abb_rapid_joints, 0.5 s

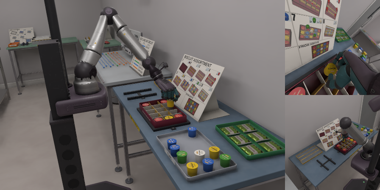R joints -39 42 -55 122 18 8 45, 475 -131 931, 6 1 -100, 47 -88 1, 22, tips 17 21 107, 17 71 108, 6 45 65, -10 41 58, -22 41 52. Torso joints 710. Base. Camera -22 -1389 1460, 25 91 -34, 95 -29 -7
MoveAbsJ [-39.1,41.7,-55.5,122.2,18.1,7.7,44.6], vmax, fine, tool0;
g_MoveTo 21.8;
Set_thumb [16.6,21.0,107.0];
Set_index [17.2,70.8,108.1];
Set_middle [6.3,44.7,64.8];
Set_ring [-10.3,41.5,57.8];
Set_little [-21.7,41.3,52.0];
Set_torso [709.7];
Set_base [0.0,0.0,0.0];

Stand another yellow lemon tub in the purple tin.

MoveAbsJ [-31.1,44.6,-45.5,123.6,20.7,-2.5,45.6], vmax, fine, tool0;
g_MoveTo 6.4;
Set_thumb [16.4,23.8,105.8];
Set_index [17.4,65.7,106.6];
Set_middle [6.3,44.8,64.8];
Set_ring [-10.5,41.6,57.7];
Set_little [-21.2,40.9,52.2];
